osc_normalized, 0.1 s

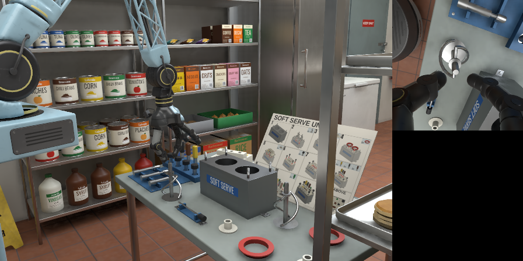R 562 -1 165, 7 0 -100, 100 7 7, 30, tips 0 -29 176, 30 124 157, 0 25 178, -30 124 157. Base. Camera -203 -892 527, 69 68 -23, 70 -72 -3

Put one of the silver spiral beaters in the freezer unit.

[-0.004, 0.001, -0.063, 0.000, 0.000, 0.000, 0.63, 0.000, 0.000, 0.000, 0.000, 0.000, 0.000, 0.000, -0.015, 0.001, 0.000, 0.000, 0.000, 0.000, 0.000, 0.000]
